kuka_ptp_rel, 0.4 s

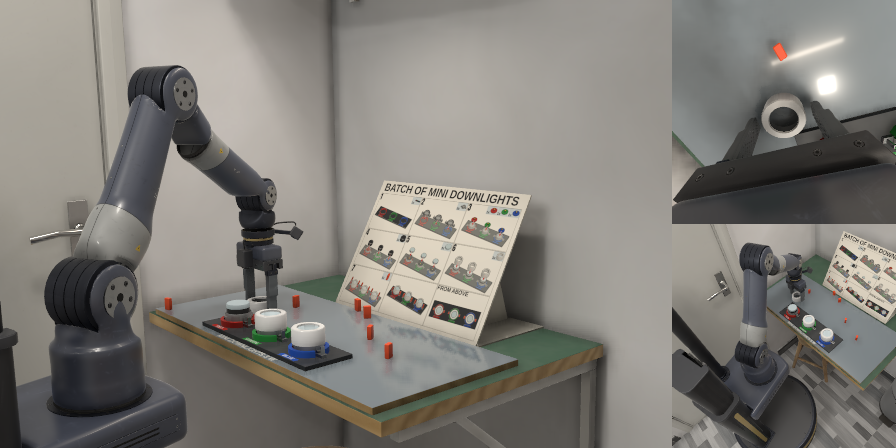R joints -9 37 86 0 57 24, 517 73 38, 0 0 -100, -26 -96 0, 75. Torso joints 425. Base. Camera -649 -1051 453, 78 61 -16, 61 -79 -3

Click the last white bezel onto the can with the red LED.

PTP_REL {A1 0.05, A2 0.18, A3 0.01, A4 -0.03, A5 -0.13, A6 -0.03}
GRIP(35.5)
